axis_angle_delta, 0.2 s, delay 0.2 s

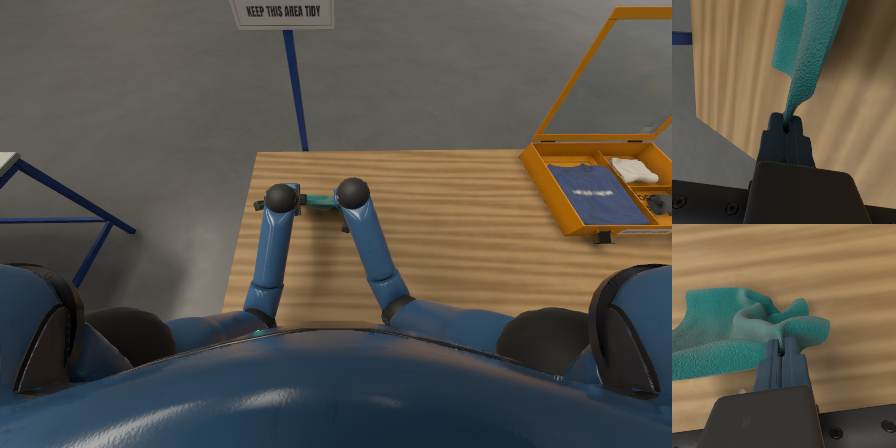R 542 -44 185, 55 -3 -83, 2 -100 4, 4. L 550 135 165, 58 1 -82, -82 -2 -58, 4. Base. Head 0 60. Camera 97 0 788, 50 0 -87, 0 -100 0

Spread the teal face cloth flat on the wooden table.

right position: -4.2 -0.1 -3.5; rotation: -0.46 0.89 -0.03 3.5; gripper: 0.2
left position: -3.8 -0.1 -3.2; rotation: 0.01 1.00 -0.01 2.7; gripper: 0.0
head: 0.1 -0.1
